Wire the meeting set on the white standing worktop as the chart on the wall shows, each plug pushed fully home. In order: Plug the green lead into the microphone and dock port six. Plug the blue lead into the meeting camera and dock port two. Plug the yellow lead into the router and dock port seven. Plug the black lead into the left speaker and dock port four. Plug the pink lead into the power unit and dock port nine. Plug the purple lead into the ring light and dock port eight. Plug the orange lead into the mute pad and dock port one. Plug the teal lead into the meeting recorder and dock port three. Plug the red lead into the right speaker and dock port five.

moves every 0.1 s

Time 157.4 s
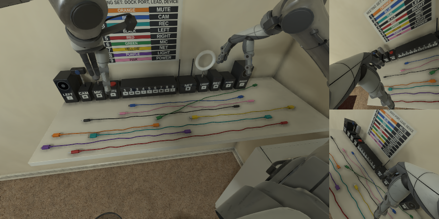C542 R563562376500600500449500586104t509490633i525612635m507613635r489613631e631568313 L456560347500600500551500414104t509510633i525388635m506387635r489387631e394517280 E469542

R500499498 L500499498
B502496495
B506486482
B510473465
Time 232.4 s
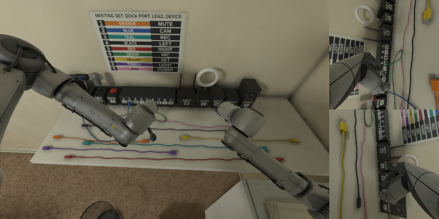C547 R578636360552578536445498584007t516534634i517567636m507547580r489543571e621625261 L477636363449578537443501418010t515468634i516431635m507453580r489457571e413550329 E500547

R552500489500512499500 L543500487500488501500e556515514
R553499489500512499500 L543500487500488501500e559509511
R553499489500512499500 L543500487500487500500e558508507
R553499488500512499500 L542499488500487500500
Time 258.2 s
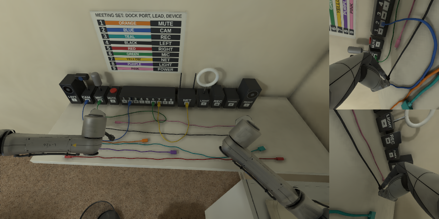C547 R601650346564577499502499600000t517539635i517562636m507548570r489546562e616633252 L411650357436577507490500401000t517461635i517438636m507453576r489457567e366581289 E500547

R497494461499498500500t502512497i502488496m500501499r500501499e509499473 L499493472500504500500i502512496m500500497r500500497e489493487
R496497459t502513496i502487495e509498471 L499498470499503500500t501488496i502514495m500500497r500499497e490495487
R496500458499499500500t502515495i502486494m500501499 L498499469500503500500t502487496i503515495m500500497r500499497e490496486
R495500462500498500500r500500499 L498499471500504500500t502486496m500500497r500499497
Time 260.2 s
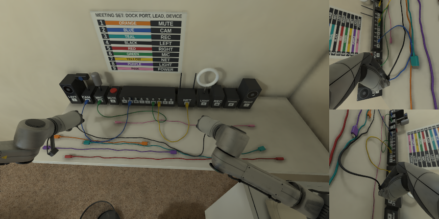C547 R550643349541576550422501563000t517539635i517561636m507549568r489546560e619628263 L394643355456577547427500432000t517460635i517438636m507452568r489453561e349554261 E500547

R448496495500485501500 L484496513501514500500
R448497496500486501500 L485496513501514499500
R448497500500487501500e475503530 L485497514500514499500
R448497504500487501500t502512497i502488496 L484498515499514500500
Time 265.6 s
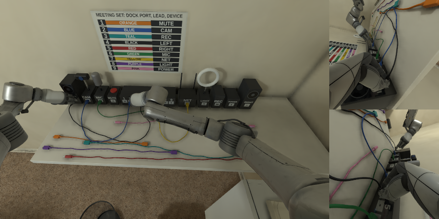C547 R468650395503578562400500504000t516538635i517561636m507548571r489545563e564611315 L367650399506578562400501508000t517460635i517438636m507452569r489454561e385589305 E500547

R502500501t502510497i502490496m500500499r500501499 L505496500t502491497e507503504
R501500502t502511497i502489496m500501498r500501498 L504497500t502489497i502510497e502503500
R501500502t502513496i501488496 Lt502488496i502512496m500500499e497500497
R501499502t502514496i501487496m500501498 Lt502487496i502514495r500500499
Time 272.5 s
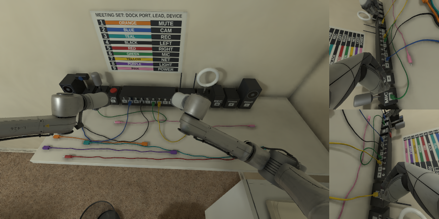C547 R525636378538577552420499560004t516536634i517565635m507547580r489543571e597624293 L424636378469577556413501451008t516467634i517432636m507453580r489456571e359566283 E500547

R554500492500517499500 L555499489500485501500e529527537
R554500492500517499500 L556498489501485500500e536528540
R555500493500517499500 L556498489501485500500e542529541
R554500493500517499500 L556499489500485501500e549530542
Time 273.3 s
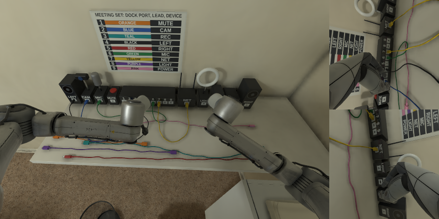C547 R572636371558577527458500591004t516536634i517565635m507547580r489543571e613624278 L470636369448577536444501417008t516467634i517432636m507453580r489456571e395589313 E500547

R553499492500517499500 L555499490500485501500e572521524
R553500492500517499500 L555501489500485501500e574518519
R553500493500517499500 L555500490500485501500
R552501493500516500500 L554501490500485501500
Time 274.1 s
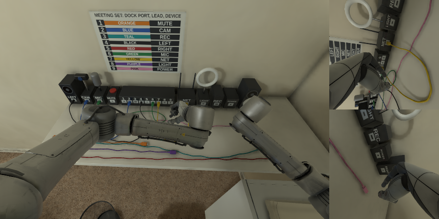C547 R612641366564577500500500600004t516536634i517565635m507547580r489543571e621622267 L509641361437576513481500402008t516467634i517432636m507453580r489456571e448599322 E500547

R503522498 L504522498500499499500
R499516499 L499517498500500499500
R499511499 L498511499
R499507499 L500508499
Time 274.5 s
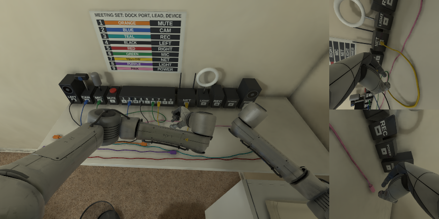C547 R614649366564577498502500600004t516536634i517565635m507547580r489543571e620625265 L511648361437577512482500402008t516467634i517432636m507453580r489456571e451601320 E500547

R500504499 L500504499
hold
hold
hold
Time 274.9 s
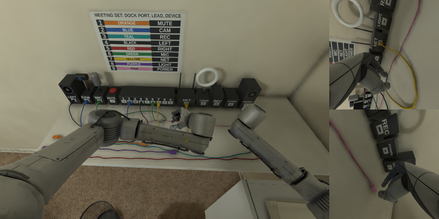C547 R614650366564577499502500600004t516536634i517565635m507547580r489543571e620625264 L511650361437577512482500402008t516467634i517432636m507453580r489456571e450602320 E500547

hold
hold
R498499499 L497500499
R497499499 L496500499
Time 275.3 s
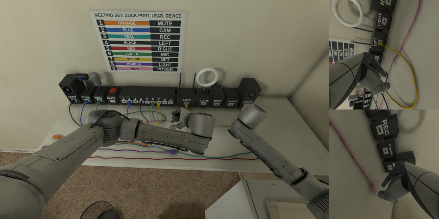C547 R614650366564577499502500600004t516536634i517565635m507547580r489543571e620625264 L511650361437577512482500402008t516467634i517432636m507453580r489456571e450602320 E500547

R497498499
hold
L499499499
hold
R499501499t500498500i500502500
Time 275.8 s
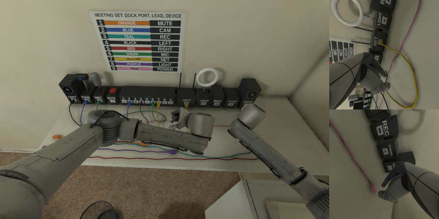C547 R613650366564577499502500600004t516536634i517565635m507547580r489543571e620625264 L510650361437577512482500402008t516467634i517432636m507453580r489456571e450602320 E500547

R499506498
R499511498500501500500
R499513498i499501500
R498513499
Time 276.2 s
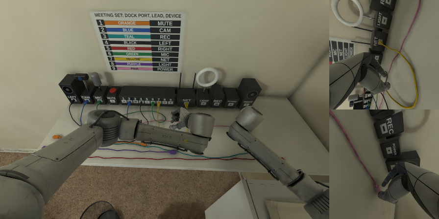C547 R613654365564577498503500600007t516534634i517567635m507547580r489543571e619626264 L510650361437577512482500402008t516467634i517432636m507453580r489456571e450602320 E500547

R499511499
R499507499
R499503499
hold
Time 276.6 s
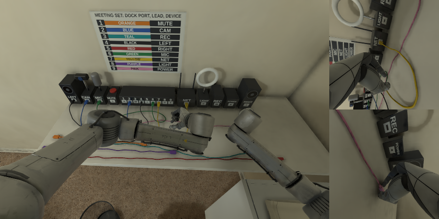C547 R613658366564577498503500600007t516534634i517567635m507547580r489543571e618627263 L510650361437577512482500402008t516467634i517432636m507453580r489456571e450602320 E500547

R499501499500500500500
Rt500499500i500501500
Rt500502500i500499500
Rt501504500i501496500
hold
Rt501505500i501495500
Rt501506500i501494500
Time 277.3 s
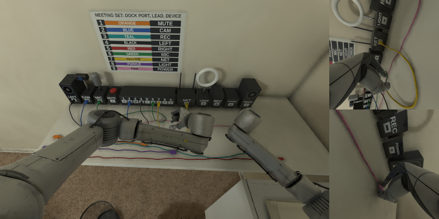C547 R613658366564577498503500600005t516535635i517566636m507547580r489543571e618627263 L511650361437577512482500402008t516467634i517432636m507453580r489456571e450602320 E500547

Ri501494500
Rt501507499i501492499
Rt501508499i501491499
Rt501505499i501494499
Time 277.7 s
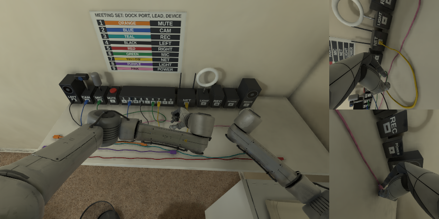C547 R613657366564577498503500600001t516538635i517563637m507547580r489543571e618627263 L511650361437577512482500402008t516467634i517432636m507453580r489456571e450602320 E500547

Rt501509497i502490496m500500499r500500499
Rt502514495i503486494m500500496r500500497
Rt502516495i503484494
Rt502515495m500500497r500500497
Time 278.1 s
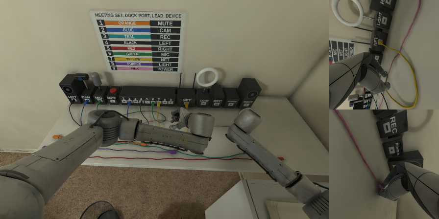C547 R613657366564577498503500600000t517539635i517562636m507547577r489543569e618627263 L511650361437577512482500402008t516467634i517432636m507453580r489456571e450602320 E500547

Rt501515495m500500497r500500497
Rt501515495m500500497r500500497
R499499498t502514495m500500497r500501497e503497502
R501496497t501514495m500500497r500501497
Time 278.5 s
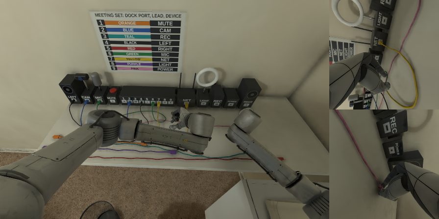C547 R613657366564577498503500600000t517540635i517562636m507547573r489543565e618627263 L511650361437577512482500402008t516467634i517432636m507453580r489456571e450602320 E500547

R508495493500501500500t501514495m500500497r500501497
R515495488500502500500t501512497i502487496m500500497r500501497
R522495481500503500500t501508498i501491497m500501497r500501498
R528495477500503500500t501507498i501492497m500501499r500501500
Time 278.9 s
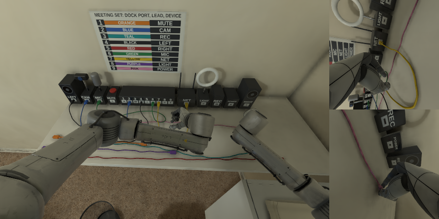C547 R619656361564577497506500600000t517539635i518562636m507548570r489545561e622625258 L510650361437577512482500402008t516467634i517432636m507453580r489456571e450602319 E500547

R533494475500504500500
R535493474500504500500t501508498m500500502r500500501
R535491472500504500500r500500501
R534489472500504499500
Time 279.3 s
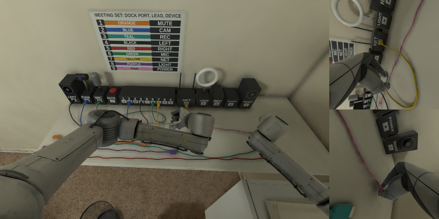C547 R633654351563577493511500599000t516539635i517562636m507548571r489545562e629621247 L510650361437577512482500402008t516467634i517432636m507453580r489456571e450602320 E500547

R533486472500505499500e518483476
R532484472500505499500
R531481472500504500500
R529479472499504500500
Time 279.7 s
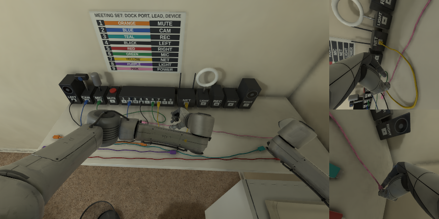C547 R647648339563577490517499599000t516539635i517562636m507548571r489545563e637614236 L510650361437577512482500402008t516467634i517432636m507453580r489456571e449602320 E500547

R528476472499504499500
R526475473500504499500i501492498
R525473473500504500500t501509497
R523472474500504500500t501510497i501490497
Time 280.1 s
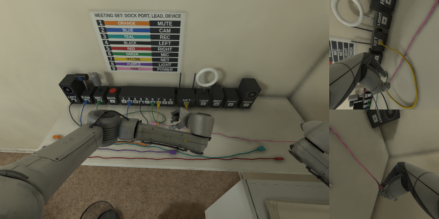C547 R659638328562577486522500598000t517539635i517562636m507548571r489545563e642606225 L510650361437577512482500402008t516467634i517432636m507453580r489456571e449602320 E500547

R520473476500504499500t501508497i501491497
R517477480499504499500t502509497i502489496m500500499
R513482484i502490497r500501499
R509486488500502500500t501509498i501492498
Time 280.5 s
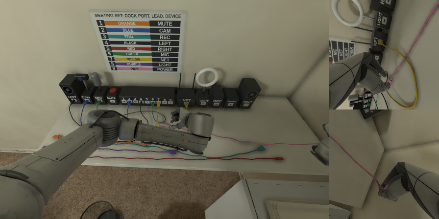C547 R666629320562577483526500597000t517539635i517561636m507548570r489546562e645600219 L510650361437577512482500402008t516467634i517432636m507453580r489456571e449602320 E500547

R507489490
R505491493r500499501
R503494494500501499500t501508498m500500501
R502495496
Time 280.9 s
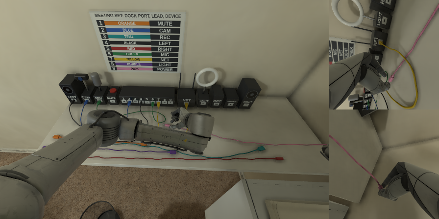C547 R669626317562577483527500596000t517539635i517562637m507548570r489545563e645598216 L510650361437577512482500402008t516467634i517432636m507453580r489456571e449602320 E500547

hold
hold
hold
hold
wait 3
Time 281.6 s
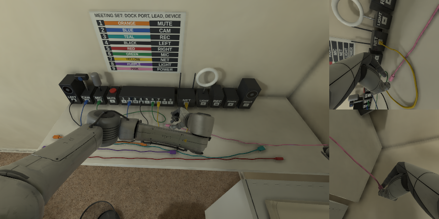C547 R669625317562577482528499596000t517539635i517562637m507548571r489545563e645597216 L510650361437577512482500402008t516467634i517432636m507453580r489456571e449602320 E500547

L496502503500502500500
L493505506500504500500
L492507508500506500500
L493507508500506500500
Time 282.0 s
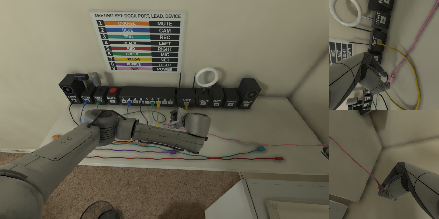C547 R669625317562577482528500596000t517539635i517562637m507548571r489545563e645597216 L508652364437576515477500403008t516467634i517432636m507453580r489456571e446602320 E500547

L495509505
L498512501
L499512499
L499509499
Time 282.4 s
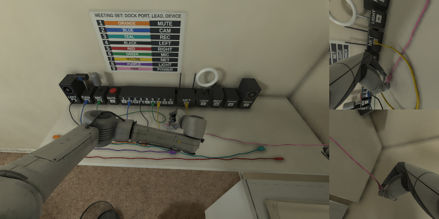C547 R670625317562577482528499596000t517539635i517562637m507548571r489545563e645597215 L507657365437576517474500403008t516467634i517432636m507453580r489456571e445603320 E500547

hold
hold
hold
hold
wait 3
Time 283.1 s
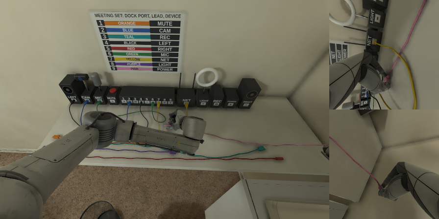C547 R669625317562577482528499596000t517539635i517562637m507548571r489545563e645597216 L507658365438576517474500403008t516467634i516432636m507453580r489456571e445603319 E500547

R495501508500496500500e503497507 Lt500498500i500504500
R489504519500492500500e504497513 L499501499t501496500i501506500e502498502
R484507532500488500500
R480509540500484500500t502509497i502490497 Lt500496500i501508499
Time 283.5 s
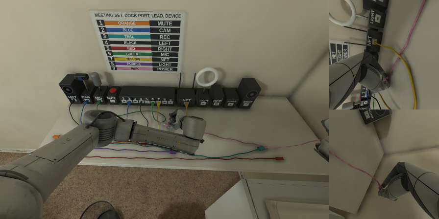C547 R665628327564576490516500599000t517539635i517562637m507548571r489545563e646597221 L508658366438576517474501403004t516463634i516434637m507453580r489456571e446602320 E500547

R477510544500481500500t502511497i502489496m500500499r500501499 L498498498t500497500i501509499
R475510543501480501500t502512496i502487495m500500498 L498495498499501500500t500497500i501509499
R473509540501480501500t502513496i502486495r500501498 L499493498499504500500t500499500i501503499
R472508535501480501500t502515495i502485495m500500498 L501491498500507500500t501493498i501506498m500500499r500500499
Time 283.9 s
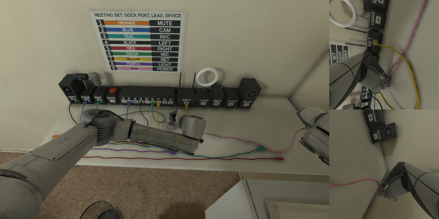C547 R655632345564576507488501599000t517539635i517561636m507548569r489546561e647598231 L508656365438577519470500404001t516463635i517439636m507453580r489456571e444602320 E500547

R471507530501480501500t502515495 L501489498500512500500t501488496i502510496m500500497r500500497
R470507527501479501500t502515495 L501487499500515500500t501486495i502513495
R469506523501479500500t502515495 L501487500500518499500t501487496m500500497r500500497
R468505519501480500500t502515495 L500488502500519499500t501487496i502514495m500500497r500500497e479482508
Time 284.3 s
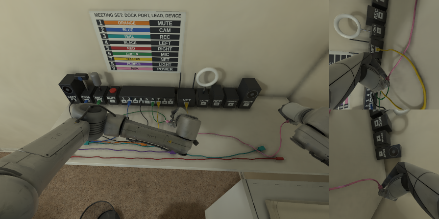C547 R643636357560576525461501592000t517539635i517561636m507548568r489546561e647597237 L509651366444577532450500414000t517462634i517439636m507453576r489456568e438598322 E500547

R467504516501480501500 L499490504500519500500t501487496m500500497r500500497
R467504513500480501500 L498492505500518500500t501486496m500500497r500500497
R467504511500479501500 L498495507500519499500t501486496m500500497r500499497
R467503510500479501500 L497496508499519499500
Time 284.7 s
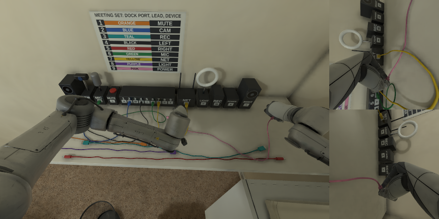C547 R631638363552576538440501580000t517539635i517562636m507548568r489546561e648594241 L509649369453576545431500428000t517461634i517439636m507453573r489456564e429591325 E500547

R467503509501480501500 L496496508499519500500t501487495m500500497r500499497
R468503509501480501500 L496496508500519499500e478483502
R469504509500480501500 L497496509500519499500t501487496m500500497r500499498
R470503510500479501500 L496496509500519499500
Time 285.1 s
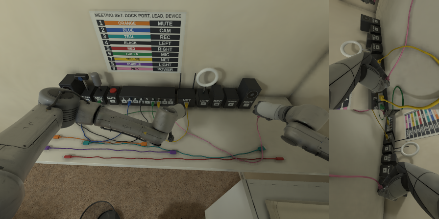C547 R616640368537576553418501557000t517539635i517562636m507548568r489546561e650589247 L509648373468576556413500452000t517462634i517439636m507453570r489455561e419584325 E500547

R471504510500480501500 L496496509500519499500t501487496m500499498r500498499
R472505510500480501500 L496497509500519499500
R473505510500480501500 L496497510499519500500
R475505511500480501500 L496497511499519500500
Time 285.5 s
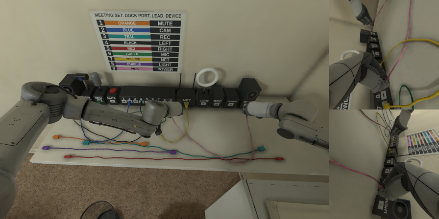C547 R605643374521576561405500532000t517539635i517562636m507548568r489546561e651579257 L509647377484576563403499477000t517462634i517439636m507452568r489453560e411579325 E500547

R477506512500480501500 L496497513500519499500
R479507515500481500500e491475543 L496500515500518499500
R483508518499484500500e488493536 L496503517499515499500
R484510519499488500500e485512532 L497505519499511499500
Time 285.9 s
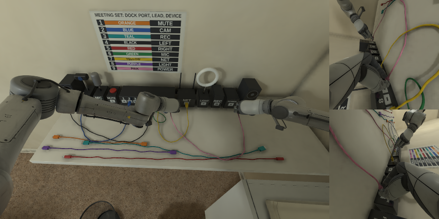C547 R598646380507576564401500510000t517539635i517562636m507548568r489546561e648570272 L509647383498577564400499498000t517462634i517439636m507451568r489453560e408574325 E500547

R489509518499493501500e486517524 L499505518500506499500
R495507514t501513496i502486495r500500499e489516516 L500506514
R498504509500499500500t501511497i502488496 L500505509500501500500
R499502505t501507498i501492497 L499503505
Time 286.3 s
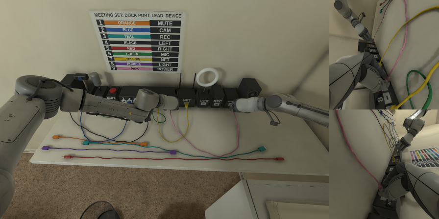C547 R595650386502577564400499504000t517539635i517562636m507548568r489546560e644575278 L509650389502577564400500504000t517462634i517439636m507451568r489453560e410574325 E500547

R499501502m500500501r500500502
Rm500500502r500499502 L499500500
Rr500499503
L499499499
hold
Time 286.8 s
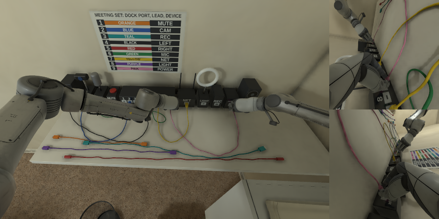C547 R595651387502577564400500504000t517539635i517562636m507548570r489545563e644576279 L509650390503577564400500504000t517462634i517439636m507451568r489453560e411574325 E500547

hold
R499498501499501500500 L499499498500501500500
R499497504498502500500 L499499498499502500500
R498497504 L499498500
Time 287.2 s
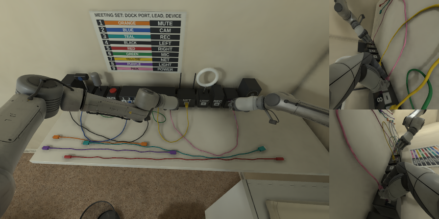C547 R595650389503578563400500505000t517539635i517562636m507548570r489545563e643576280 L509650390504577563400500506000t517462634i517439636m507451568r489453560e411574326 E500547

R498499503499501499500 L499499502
R499499502 L500499503
R499498502 L500499502
R499498502 L499498502
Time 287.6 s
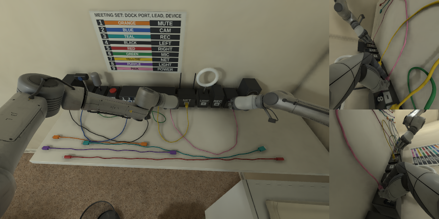C547 R595650390504578562400500506000t517539635i517562636m507548570r489545563e643576281 L509650391504577563400500506000t517462634i517439636m507451568r489453560e412573326 E500547

R499499502 L499498502
Lt502486495i502513495m500500499
R499498501
Rt501508498i501492498m500499501
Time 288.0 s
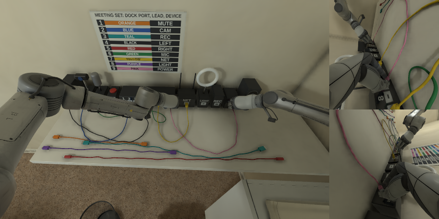C547 R595650391504578562400500506000t517539635i517562636m507548570r489545563e642576282 L509650392504577563400500506000t517461634i517439636m507451568r489453560e412573327 E500547

R499499500t501509497
Rt502510497i502490497r500500499
Rt502511496i502488496m500501498
Rt502513496i502486495r500501498
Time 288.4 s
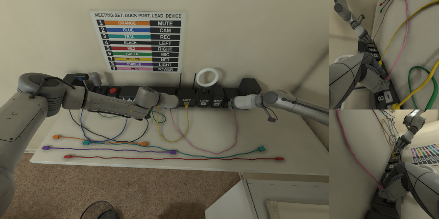C547 R595650391504578562400500506000t517539635i517562636m507548571r489545562e642576282 L509650392504577563400500506000t517461634i517439636m507451568r489453560e412573327 E500547

R499499500t502514496i502485495 L499500500
R499499501t502515495m500500498 L499500501
Rt502515495r500500499 L499499502
R499499502t502515495
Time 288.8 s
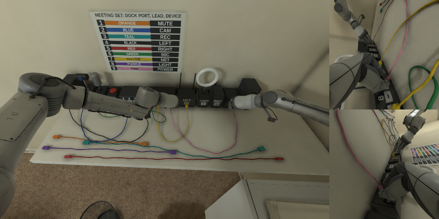C547 R595650391504578562400500506000t517539635i517562636m507548568r489546561e642577283 L509650393504577563400500506000t517461634i517439636m507451568r489453560e413573327 E500547

R500499502 L499500502
R500499503 L499500502
L499500503
R499499503
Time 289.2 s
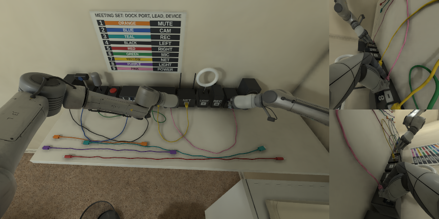C547 R595650392504578562400500506000t517540635i517562636m507548568r489546560e642577283 L509650394504577563400500506000t517461634i517439636m507451568r489453560e413573327 E500547

R500499504 L499500503
hold
R500500504 L498500504
hold
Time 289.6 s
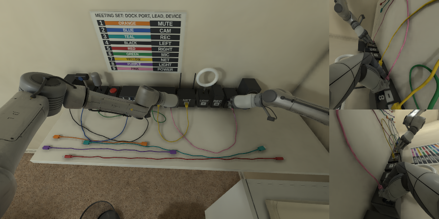C547 R596650393504578562400500506000t517540635i517562636m507548568r489546560e641577284 L509650394504577563400500506000t517460634i517439636m507451568r489453560e413573328 E500547

R499499504 L499501504
R499499505 L499501505
hold
hold
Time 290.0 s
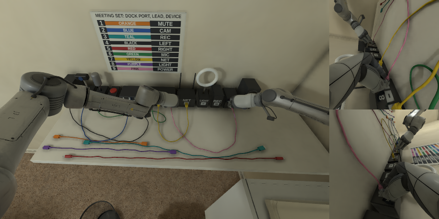C547 R595650393504578562400500506000t517540635i517562636m507548568r489546560e641577285 L510650395504578563400500506000t517460633i517439636m507451568r489453560e414573328 E500547

hold
R500500502t501507498i501492498 L498500502t501494498i501507498
R499499499501500500500t500499500i500499500 L499499500t500501500i500501500
R499500497502499500500i500501500 L499501499501499500500i500499500
R499502496502498500500 L498503498501498500500
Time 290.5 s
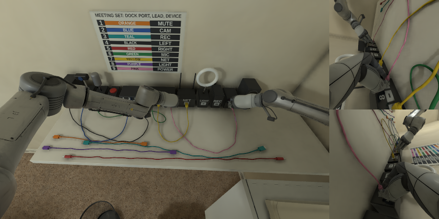C547 R595650392503578563400500505001t516538635i517563637m507548568r489546560e642577283 L509650394503577564400500505001t517462634i517438636m507451568r489453560e413573327 E500547

R500503495502499500500t500500499i500501500 L498504496501498500500t500501500i500499500
R499502494t500499500i500501500 L498502496i500499500
Rt499495500i499505499m500500501r500500501 Lt500502500i500498500
Rm500500502r500498505 Li500498499
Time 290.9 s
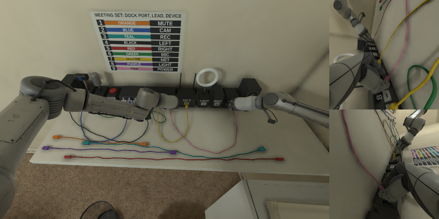C547 R595651390503577564400500504003t516537634i517564637m507548568r489546560e642578281 L509651393502577564400500503003t516463634i517436636m507451568r489453560e412575326 E500547

Rt500498500i500503499m499499508r500499506
Rt500501500i500499500m499499505r500499506 Lt500499500m500500502r500501502
Rm500497505r500499506 Lt500500501i499499500r500502505
Rt501504500i500496500m500500507r500499505 L499499498t500499501i500503500m500501512r500503511
